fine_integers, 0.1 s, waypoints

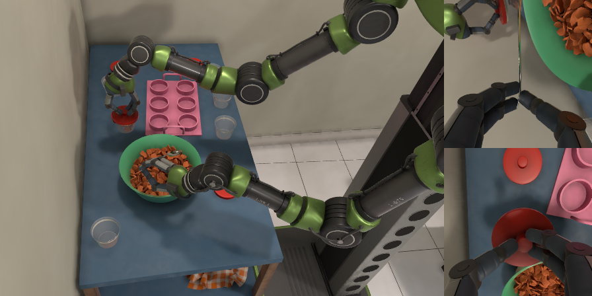R 733 -354 929, 1 0 -100, -98 -22 -1, 10, tips 0 -8 143, 12 18 146, -12 19 145. L 670 -82 958, 74 -63 -22, 10 43 -90, 0, tips 0 8 144, 12 -5 146, -12 -5 146. Base. Camera 674 610 1839, -20 -64 -75, -98 18 11
73344,-35395,92879,-24490,19594,-145,956,0,-812,14311,1151,1808,14559,-1152,1900,14540,67015,-8241,95761,-4625,19523,-12925,0,0,847,14400,1151,-505,14565,-1152,-547,14562,0,0,0

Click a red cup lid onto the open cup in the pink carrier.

57036,-39937,93359,-25529,18350,45,0,0,1706,12764,1151,-472,13635,-1151,-338,13648,67006,-8266,95751,-4643,19542,-12919,0,0,-1483,13165,1152,1757,13194,-1151,1903,13093,4,-3,0
